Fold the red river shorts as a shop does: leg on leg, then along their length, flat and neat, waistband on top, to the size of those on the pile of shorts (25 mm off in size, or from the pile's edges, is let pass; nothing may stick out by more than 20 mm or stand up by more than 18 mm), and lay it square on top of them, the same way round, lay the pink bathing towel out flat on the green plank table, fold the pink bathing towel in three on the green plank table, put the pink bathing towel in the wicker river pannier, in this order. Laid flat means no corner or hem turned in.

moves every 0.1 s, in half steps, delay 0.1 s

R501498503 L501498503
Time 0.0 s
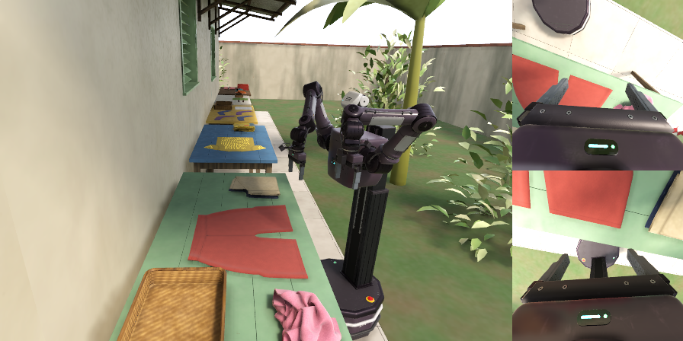C520 R557649639500600500466500594110e583548710 L594620548500600500534500406110e668555567

R501494503 L501494503
R501482503e499484497 L501482503e496482499
R501468503e497466497 L503466505e497466497
R501456503e499458497 L503454505e496456499
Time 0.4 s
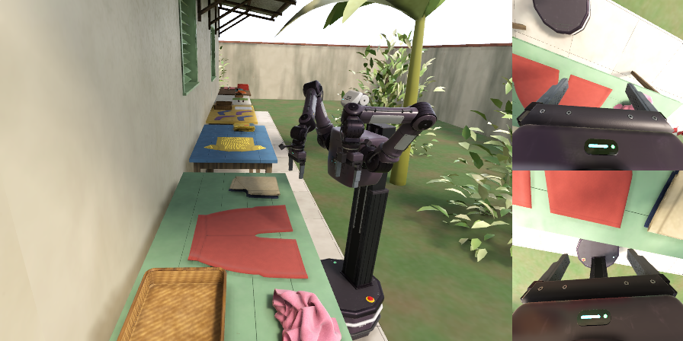C520 R557646639500600500466500594110e583546710 L594618548500600500534500406110e668554567

R503448505e502458501 L503446503e494454506
R501450503e502460501 L501450503e494456504
R501458503e499462497 L501458503e496460501
R501462503e497462497 L499462502e496462499
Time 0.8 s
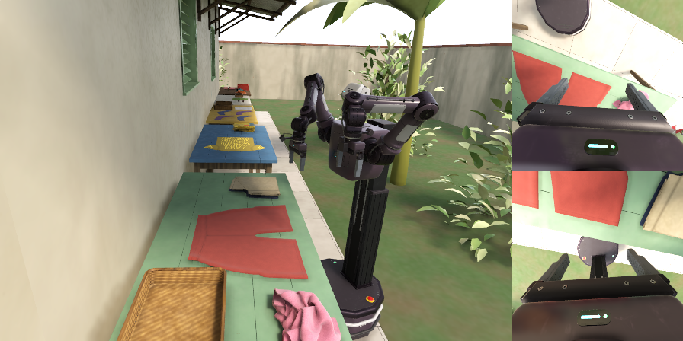C520 R557635639500600500466500594110e584537711 L595607548500600500534500406110e668544568

R501462503e497462497 L501462503e496460499
R501460503e499460497 L501460503e496460499
R501462503e499460497 L501460503e497460497
R501470503e494462494 L503468503e499464491
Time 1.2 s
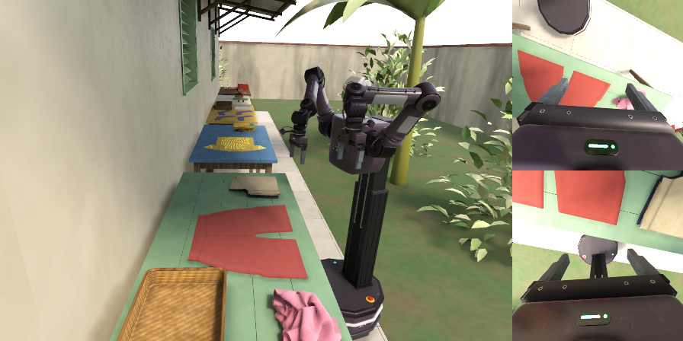C520 R557627639500600500466500594110e583528711 L594598548500600500534500406110e668535568

R501486503e492476493 L503484503e499480491
R501496503 L501496503
hold
hold
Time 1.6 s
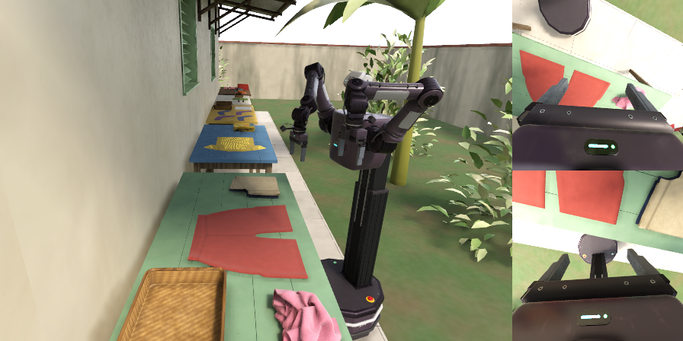C520 R557624639500600500466500594110e583522710 L594596548500600500534500406110e668530567

hold
hold
B503502502
B511505505
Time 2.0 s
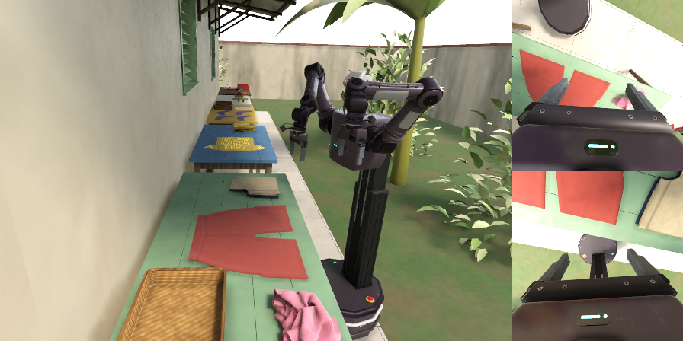C520 R557624639500600500466500594110e583523710 L595595548500600500534500406110e668530567

B520509509
B528513514
B535517517
B541521520
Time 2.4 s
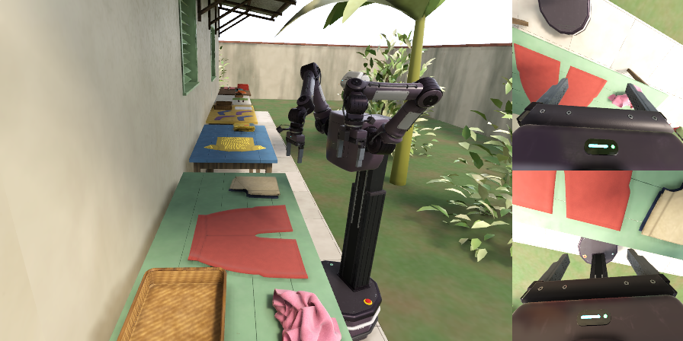C520 R550624629500600500463500593110e575523702 L591595539500600500537500407110e664530561

B545523522
B547524524
B548524524
B549524524
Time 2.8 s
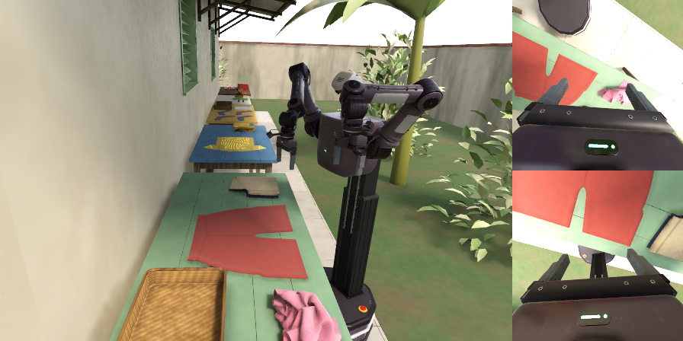C520 R537624605500600500457500590110e558523681 L584596518500600500543500410110e656530547

B547523523
B544522522
B539520519
B533516516
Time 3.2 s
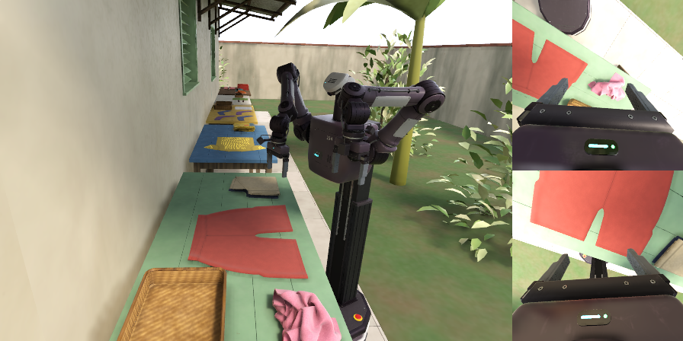C520 R526624580500600500450500587110e541523657 L579596497500600500550500413110e649530531

L504496508 B525512512
B517508509
B508504504
hold
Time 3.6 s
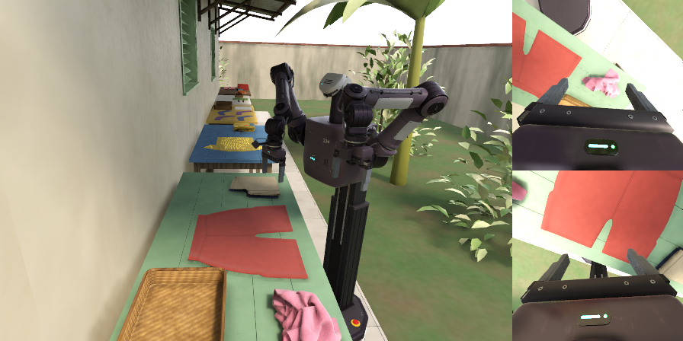C520 R521624568500600500447500585110e533522644 L577596486500600500553500415110e646530521

hold
hold
hold
hold
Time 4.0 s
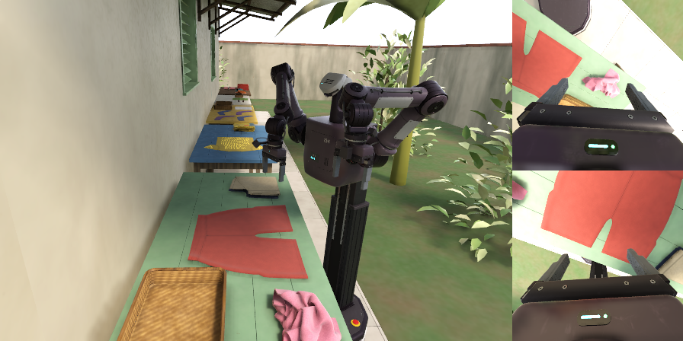C520 R522624569500600500447500585110e532522643 L578595488500600500553500415110e645530521

hold
hold
hold
hold
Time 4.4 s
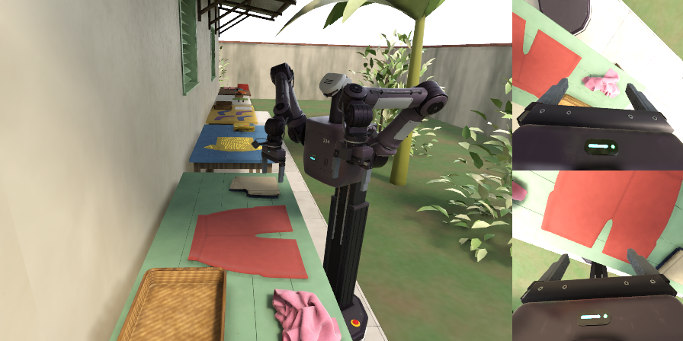C520 R521624568500600500447500585110e532523643 L577596487500600500553500415110e645530521

hold
L503502503503502503500
L509504505504506506500
L513506506506506506500e521510499
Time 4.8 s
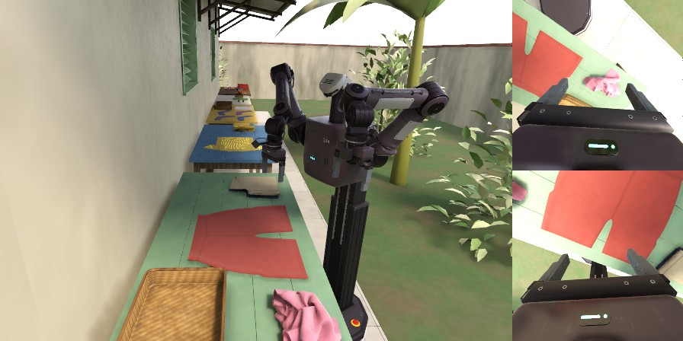C520 R521624568500600500447500585110e532523643 L578596487499600502552502414110e646531520

L518510504510504509500e526514498
L522518497508502513500e537526491
L526526485508498515500
L526536479510494516500
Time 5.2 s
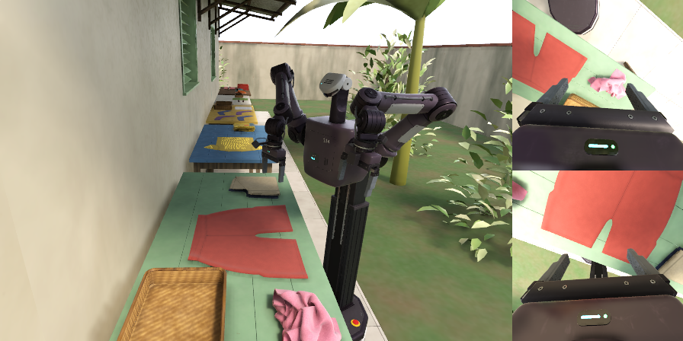C520 R521624568500600500447500585110e532523643 L582599486490599508549512414110e653535520

L524546478511494516500
L518556485513496517500
L508564494515498518500
L495572503515502518500
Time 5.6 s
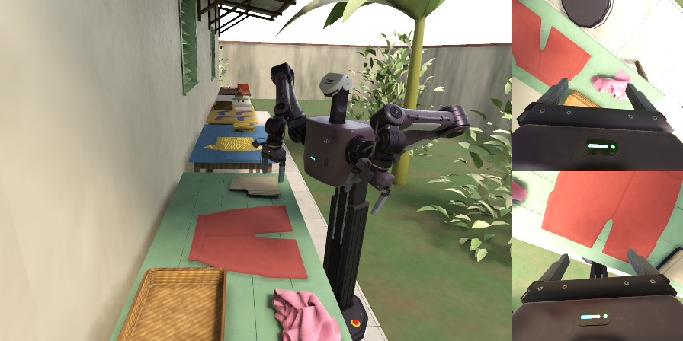C520 R522624568500600500447500585110e532523643 L586611481477596518549527417110e664548514

L481578513515506518500e520582458
L469580525516508516500e510594451
L458584531515508513500e497592451
L452592531513506506500e479586449
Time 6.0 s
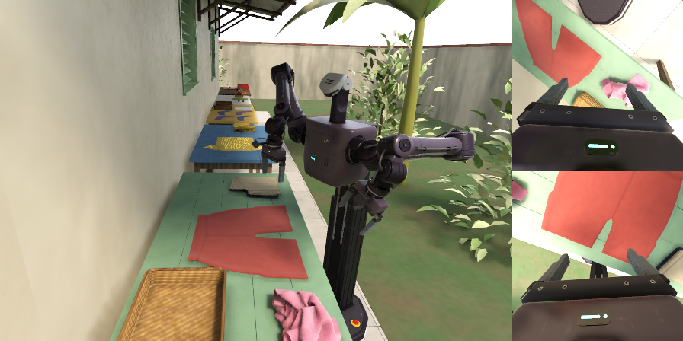C520 R522624568500600500447500585110e532523643 L581629485466589531541544420110e669566505

L449596534509504499500e462582448
L447598540506504496500e453580451
L445592547502508492500e442570452
L443586553499512491500e429562454
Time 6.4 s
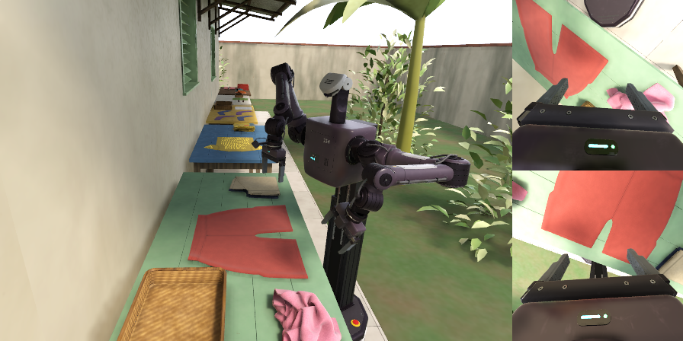C520 R521624568500600500447500585110e532523643 L569651492468586539538549421110e662585494

Re499500497 L447580559493514489500e423552460
L452572558489516488500e419540465
L456562551485520489500e411526469
L466558548483520488500e413516476
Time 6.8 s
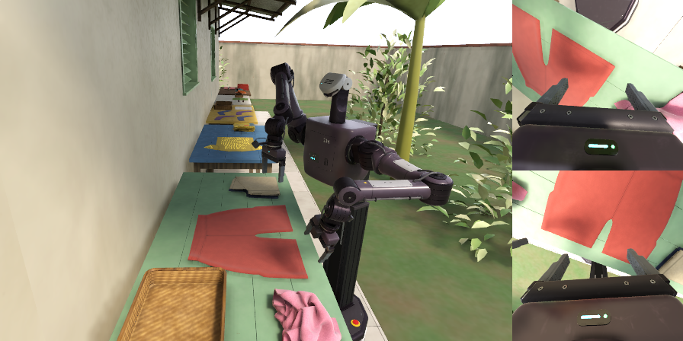C520 R521624568500600500447500585110e532523643 L557669504481591537532542415110e646596485

L471548539478520491500e415510483
L476540528475520492500e424500488
L481534519477518493500e425496492
L486528512477516493500e430492496
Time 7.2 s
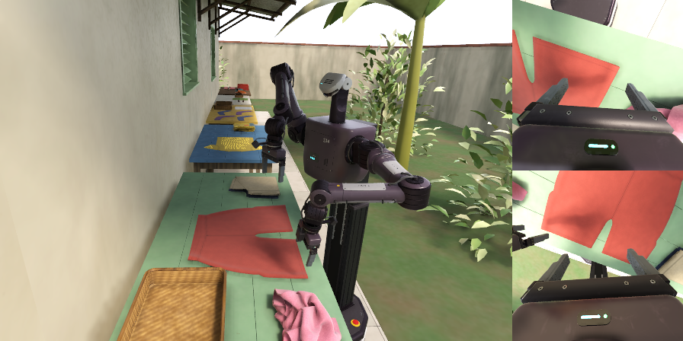C520 R521624568500600500447500585110e532522643 L550680511493597524520524405110e627598480

L487522506477514494500e439488499
L489516501478514497500e451488501
L492512498482512498500e457488503
L495508496486508498500e468488502
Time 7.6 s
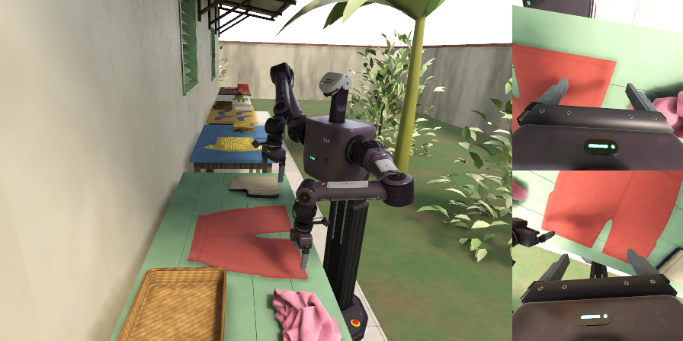C520 R521624568500600500447500585110e532522643 L547685512499600507510507401110e614596480

L497504497488506498500e474488502
L500502500492504499500
L499500502
hold
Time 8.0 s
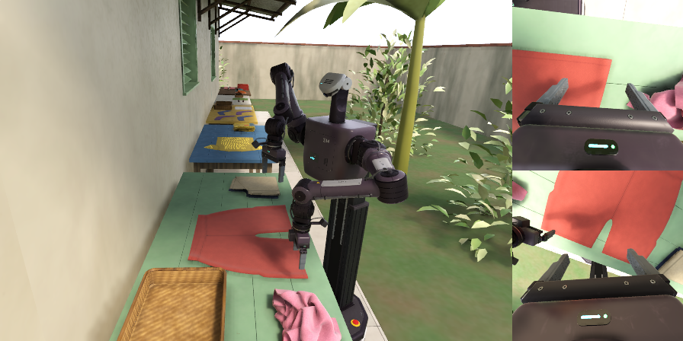C520 R521624568500600500447500585110e532522643 L547686511500600500506500400110e609594480

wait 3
L501498504
L503496505
L503496505
hold
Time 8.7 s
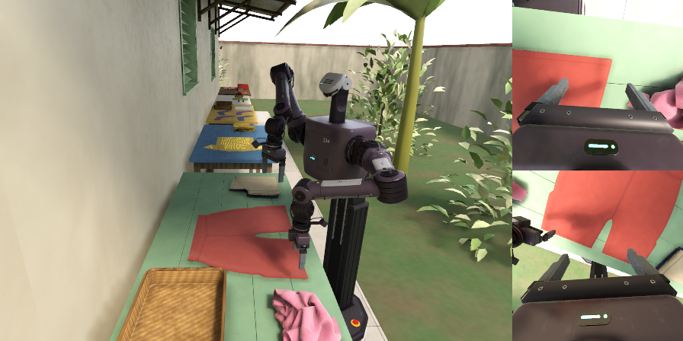C520 R521624568500600500447500585110e532522643 L547686511500600500506500400110e609594480

hold
R496502501500506500500
R490502497497512501497e482510492
R485504493497520501500e467516491
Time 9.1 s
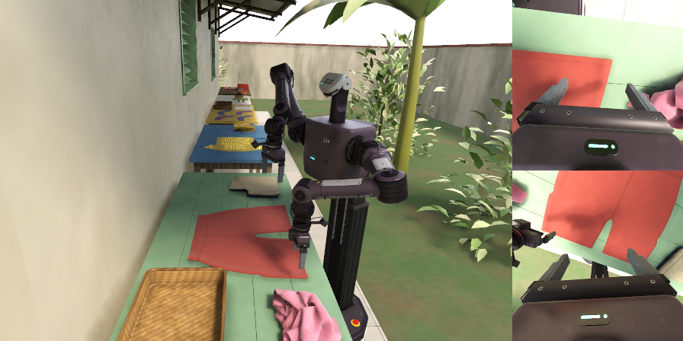C520 R521624568500600500450500587110e532523643 L547686511500600500506500400110e609594480

R480508491497526501500e464520488
R474510489497532503500e471518486
R473510487494534504496
R475510486494534504500 L501498503
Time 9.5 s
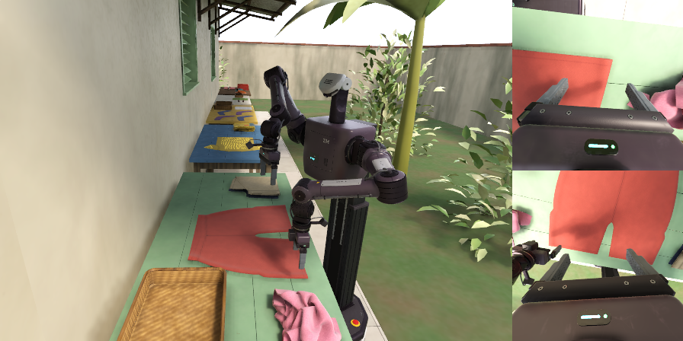C520 R515626565498600498470501595103e525526641 L547686511500600500506500400110e609594480

R475510488495536503500
R474512489497536503500
R472512489497534503495e477518480
R473512487495534503500
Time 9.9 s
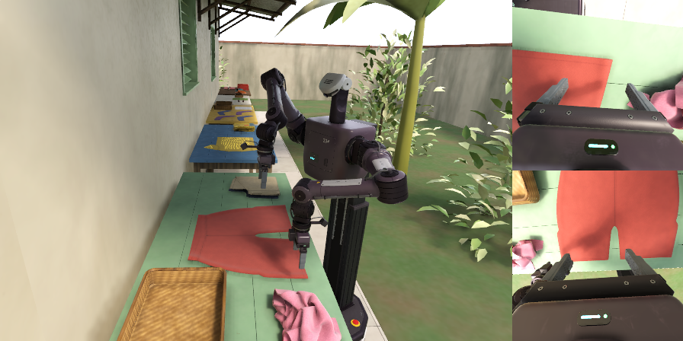C520 R509629562495600496497504600098e521529638 L547686511500600500506500400110e609594480

R473512487495534503500
R474514489495534503500
R474514489494536504496
R474514489496536505500
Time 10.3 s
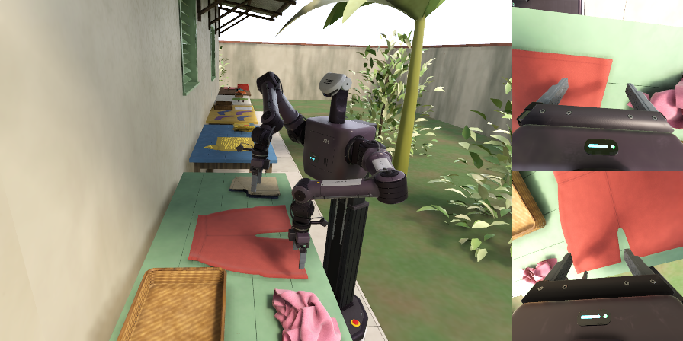C520 R503632558492600494524507597094e517533635 L547686511500600500506500400110e609594480

R474514489497534503497
R474514489495534503500
R474516489495534503500
R473516491495536503500
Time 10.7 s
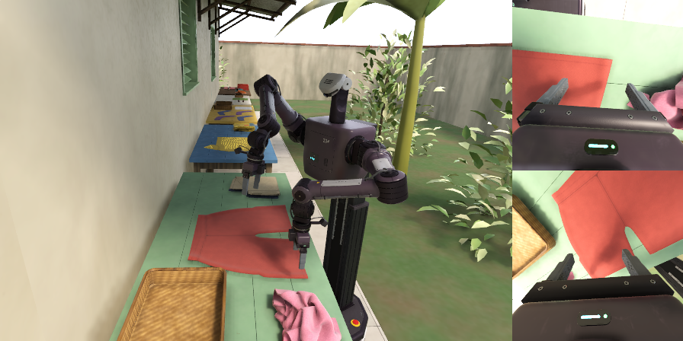C520 R497636555488599494549511586091e514536631 L547686511500600500506500400110e609594480

R475516492497536503496
R476516490496534505500
R476516490494534504500
R475516492495534503500
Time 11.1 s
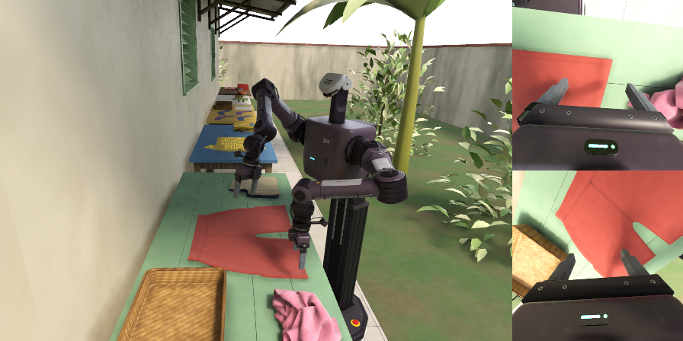C520 R491640552484599495571515569087e512540626 L547686511500600500506500400110e609594480

R475516494495536503495
R475518492495536503500
R475518492497534503500
R475518492497534503500
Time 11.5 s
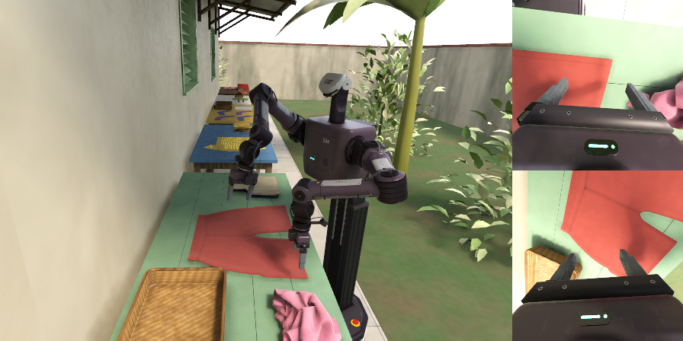C520 R485644550481598497587518547082e509545622 L547686511500600500506500400110e609594480

R477518493494534504495
R477518493490534505500
R475518492488534505500
R475518492486532504500
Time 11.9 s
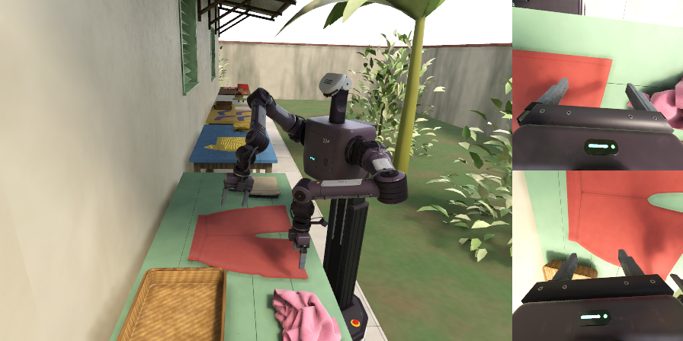C520 R480648547478597497595522521077e507550618 L547686511500600500506500400110e609594480

R477520493486532504495
R476520490485532506500
R476520490485532506497
R477522493484532503500
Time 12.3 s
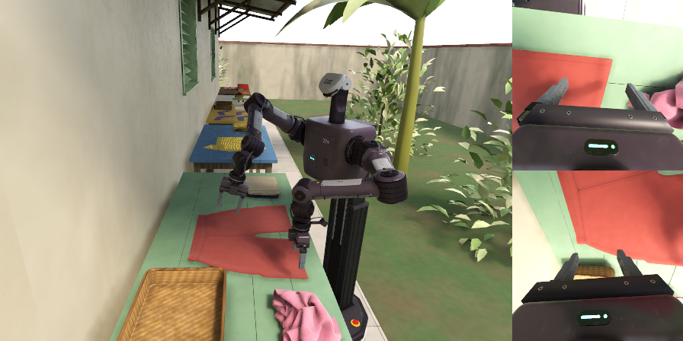C520 R474653544473596493596526494069e504555618 L547686511500600500506500400110e609594480

R477522493484532503497
R475522492485532506500
R477524493487532506500
R477524493486532504500e497526484
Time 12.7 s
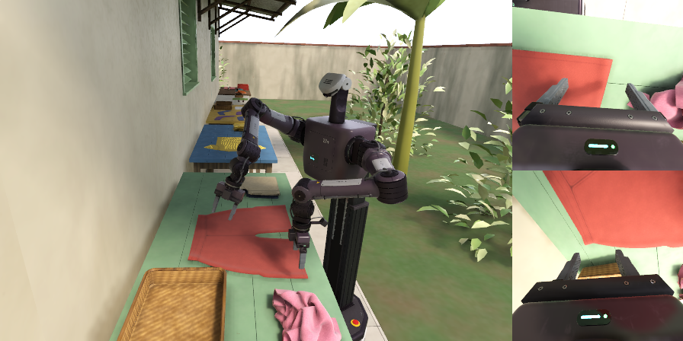C520 R468659542468594490590527467066e501561617 L547686511500600500506500400110e609594480

R477522493486532504495
R477524494485532506500
R477526494485532506497
R477526494486532504500
